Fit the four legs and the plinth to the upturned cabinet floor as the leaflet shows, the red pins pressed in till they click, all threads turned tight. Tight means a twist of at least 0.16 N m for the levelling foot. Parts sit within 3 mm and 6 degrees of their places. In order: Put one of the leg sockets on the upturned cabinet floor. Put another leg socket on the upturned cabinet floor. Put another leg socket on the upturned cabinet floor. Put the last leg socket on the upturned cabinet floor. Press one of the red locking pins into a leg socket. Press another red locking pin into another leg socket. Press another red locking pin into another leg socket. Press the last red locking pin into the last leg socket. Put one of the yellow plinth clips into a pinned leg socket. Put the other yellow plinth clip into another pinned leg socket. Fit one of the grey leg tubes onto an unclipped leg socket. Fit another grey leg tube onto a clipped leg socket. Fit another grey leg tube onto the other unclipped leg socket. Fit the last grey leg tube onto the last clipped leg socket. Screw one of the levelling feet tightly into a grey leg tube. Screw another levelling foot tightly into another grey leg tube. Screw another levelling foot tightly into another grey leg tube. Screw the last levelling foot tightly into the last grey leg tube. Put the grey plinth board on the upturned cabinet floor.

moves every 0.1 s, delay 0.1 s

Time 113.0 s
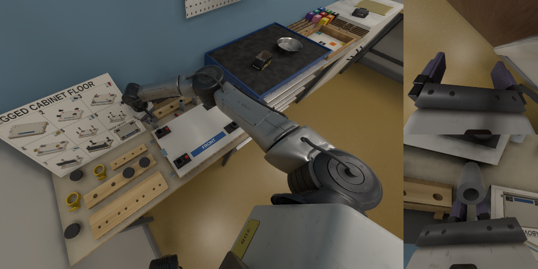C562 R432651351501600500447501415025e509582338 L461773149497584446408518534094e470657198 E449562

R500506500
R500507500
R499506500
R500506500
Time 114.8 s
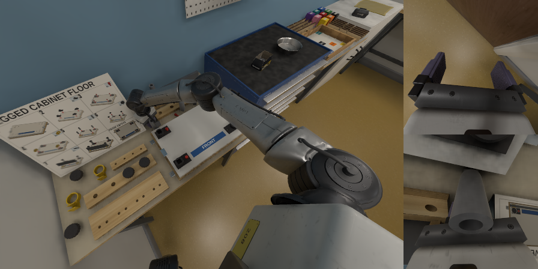C562 R432658351500600500447500415026e508586336 L461773149497584446408518534094e470657198 E449562

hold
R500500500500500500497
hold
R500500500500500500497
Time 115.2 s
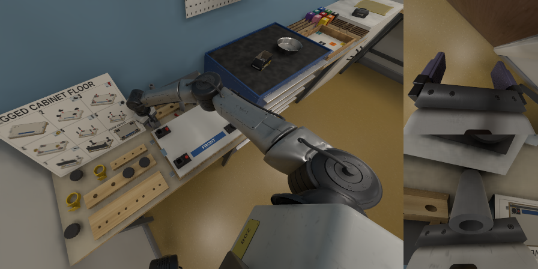C562 R432658351499600500447500415019e508586336 L461773149497584446408518534094e470657198 E449562

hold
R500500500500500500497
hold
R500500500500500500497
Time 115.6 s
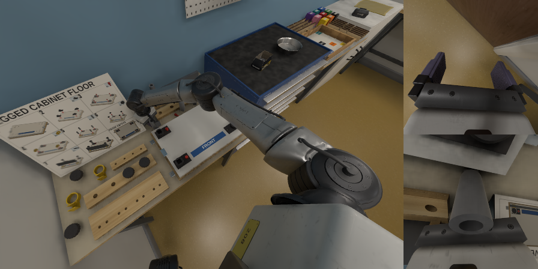C562 R432658351499600500447500415013e508586336 L461773149497584446408518534094e470657198 E449562

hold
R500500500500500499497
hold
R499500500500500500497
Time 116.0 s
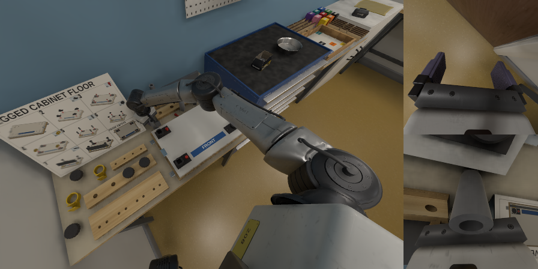C562 R432658351500600500447500415002e508586336 L461773149497584446408518534094e470657198 E449562

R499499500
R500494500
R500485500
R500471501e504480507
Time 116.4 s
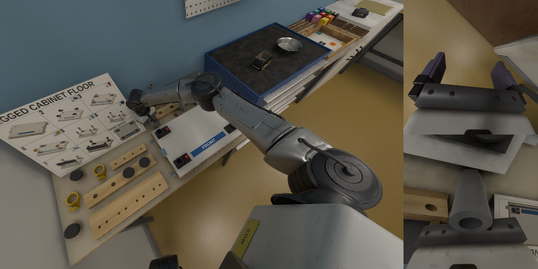C562 R432657351500600500447500415000e508584337 L461773149497584446408518534094e470657198 E449562

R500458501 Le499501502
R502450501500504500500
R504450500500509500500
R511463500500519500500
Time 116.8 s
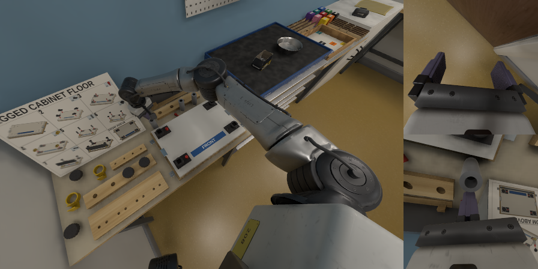C562 R432641351499600500446500416000e510574340 L461773149497584446408518534094e470656199 E449562

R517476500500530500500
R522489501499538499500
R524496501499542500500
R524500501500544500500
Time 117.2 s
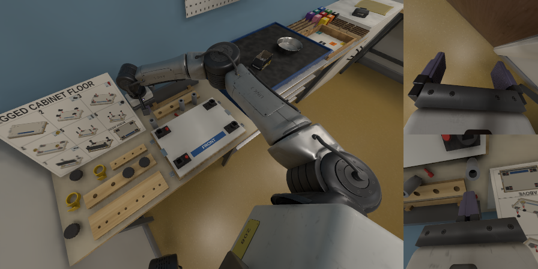C562 R439629351500600500413500450000e521566346 L461773149497584446408519534094e470657199 E449562

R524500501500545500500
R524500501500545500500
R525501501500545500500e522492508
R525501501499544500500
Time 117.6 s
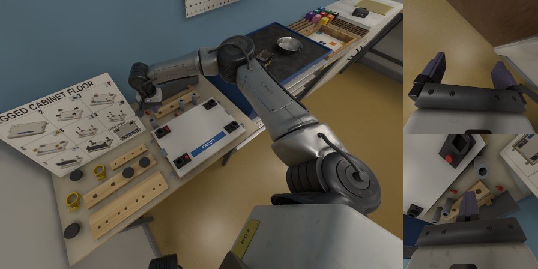C562 R448629352500600501400500506000e528565349 L461773149497584446408518534094e470656199 E449562

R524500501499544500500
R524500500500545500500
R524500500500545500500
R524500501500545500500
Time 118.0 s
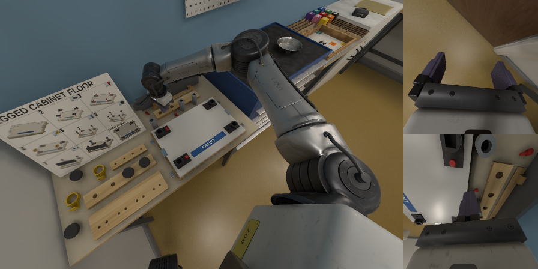C562 R459629352500600500424500565000e538563352 L461773149497584446408518534094e470657199 E449562

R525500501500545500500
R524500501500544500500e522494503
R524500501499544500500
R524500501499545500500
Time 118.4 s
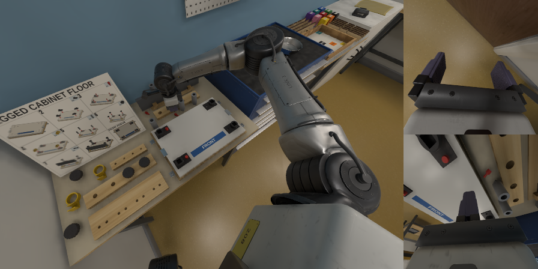C562 R469629352500600501480499598000e548562354 L461773149497584446408518534094e470657199 E449562

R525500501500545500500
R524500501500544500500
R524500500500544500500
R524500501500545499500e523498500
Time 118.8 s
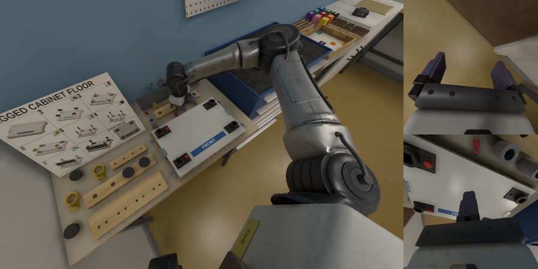C562 R481629353500600500551500586000e561561355 L461773149497584446408518534094e470656199 E449562

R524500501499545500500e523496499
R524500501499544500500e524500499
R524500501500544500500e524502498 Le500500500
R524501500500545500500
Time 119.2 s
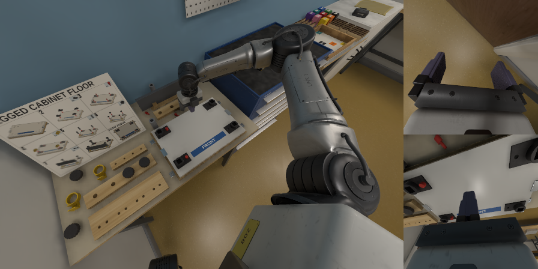C562 R490629353500600500590501544000e569561354 L461773149497584446408518534094e470656198 E449562

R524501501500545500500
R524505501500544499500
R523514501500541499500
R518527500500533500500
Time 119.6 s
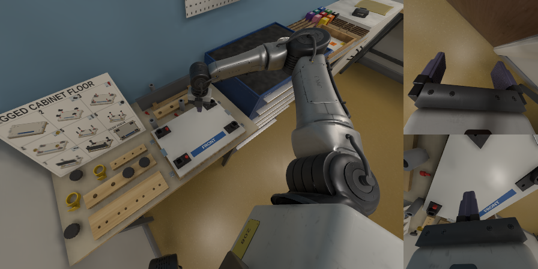C562 R502631353500600500596500473000e581564353 L461773149497584446408518534094e470657199 E449562

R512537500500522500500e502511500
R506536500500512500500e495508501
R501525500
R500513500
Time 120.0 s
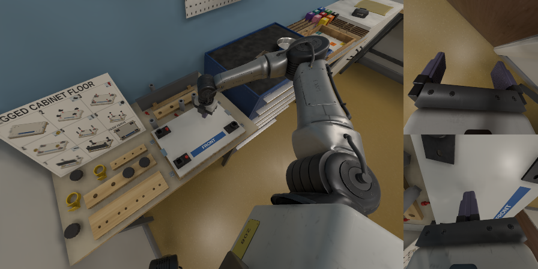C562 R506644354500600500585500447000e582567353 L461773149497584446408519534094e470657198 E449562

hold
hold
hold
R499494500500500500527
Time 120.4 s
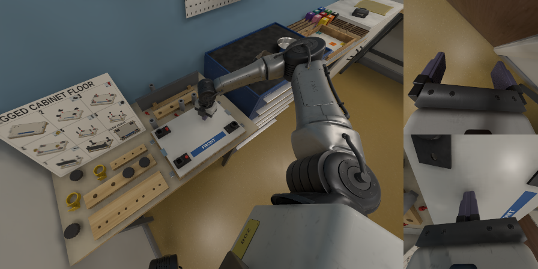C562 R506647353500600500585500447000e581568353 L461773149497584446408518534094e470657198 E449562

R498487500500499500500
R493477503503494500500
R487471505506487500500
R475476509509477500500
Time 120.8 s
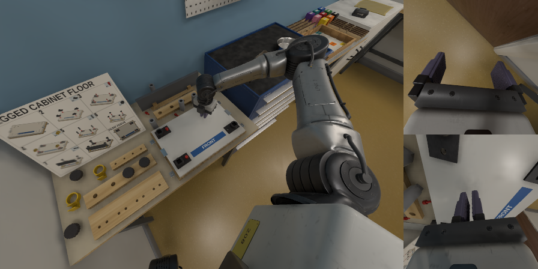C562 R504640354500600503588502452014e581567353 L461773149497584446408519534094e470657198 E449562

R466486512512470499500e470488504
R461494513515465499500 Le500501502
R459497514516464499500
R458499513516463499500
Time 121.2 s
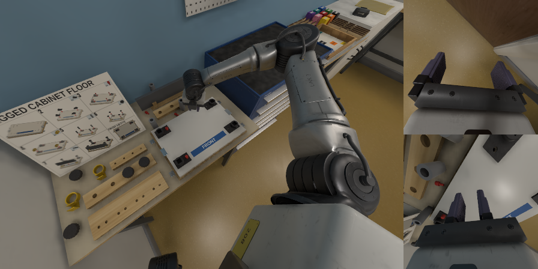C562 R488633360494597523600505503027e567560354 L460772149497584446408518534094e470656199 E449562

R458501513515463499500
R458500513515463500500
R459502513515464500500
R465512511513469500500
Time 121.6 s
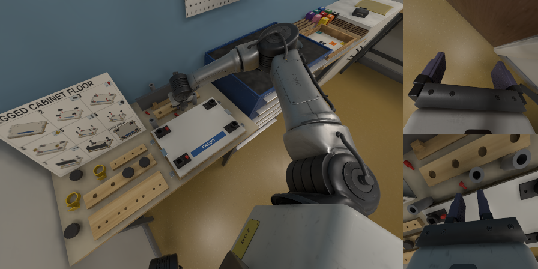C562 R472634365481591536587499549027e557561354 L461773149497584446408518534094e470656199 E449562

R473521508511476500500e481510499
R484522504507485501500e486509499
R493518501503493501500
R499510501
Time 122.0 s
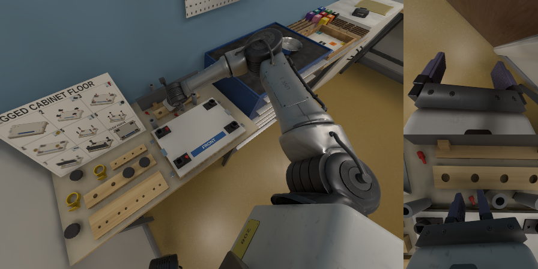C562 R462641368469586540568491573027e549564354 L460773149497584446408518534094e470657198 E449562

R500504500
hold
hold
R500505500
R500511500500499500500
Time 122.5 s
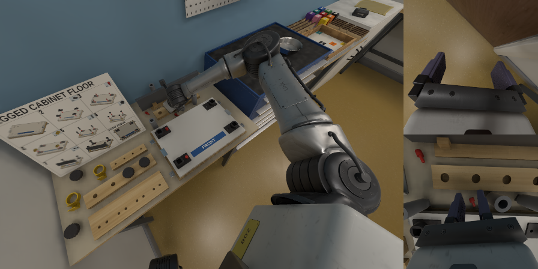C562 R461643368469586540568491573027e548565354 L461773149497584446408518534094e470657199 E449562

R500516500
R500520499500499500500
R500520499
R500518500
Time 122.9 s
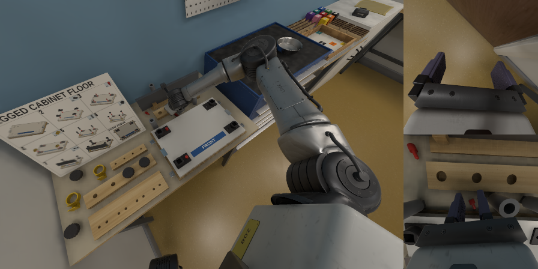C562 R461649368468586540567491574027e547569354 L461773149497584446408518534094e470657199 E449562

R500513501
R500509500
hold
hold
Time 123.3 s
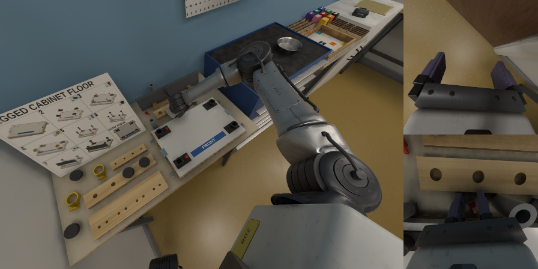C562 R461655368468586540567490574027e546572353 L461773149497584446408518534094e470657199 E449562

hold
R501499499e498495500
R501493499498500500500e501491501
R499481500
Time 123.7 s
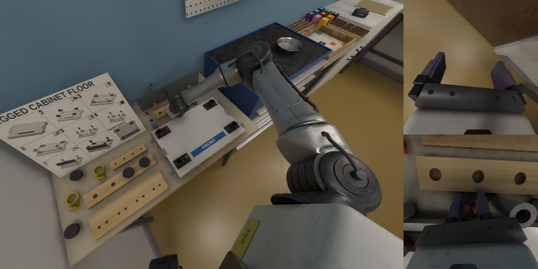C562 R462655368469586540567490574027e545571353 L461773149497584446408518534094e470657198 E449562

R500474501
R500476501
R501485499499499500500
R500493499
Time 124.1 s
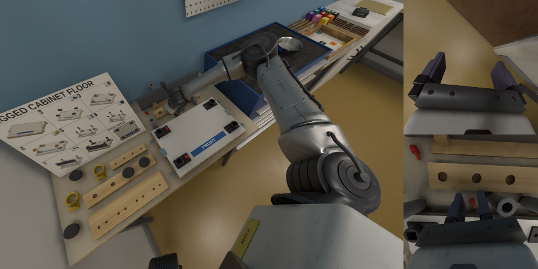C562 R462645368468587539567491574027e548566354 L461773149497584447408518534094e470656199 E449562

R500498500500500500500
hold
hold
R500504500500501500500
